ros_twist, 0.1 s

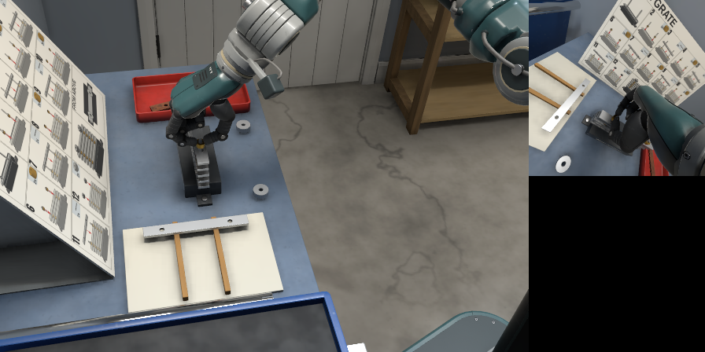R 466 -432 97, 0 0 -100, 92 -39 0, 2, tips 18 34 106, 18 57 108, 6 45 63, -10 42 56, -22 41 52. Camera 825 211 782, -42 -56 -72, -82 57 5

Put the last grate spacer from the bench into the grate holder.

twist: {linear: {x: 0.004, y: 0.001, z: -0.024}, angular: {x: 0.00, y: 0.00, z: 0.00}}
gripper: {position: 0.000}
thumb: {thumb_x: 0.000, thumb_y: 0.000, thumb_z: 0.000}
index: {index_x: 0.000, index_y: 0.000, index_z: 0.000}
middle: {middle_x: 0.000, middle_y: 0.000, middle_z: 0.000}
ring: {ring_x: 0.000, ring_y: 0.000, ring_z: 0.000}
little: {little_x: 0.000, little_y: 0.000, little_z: 0.000}
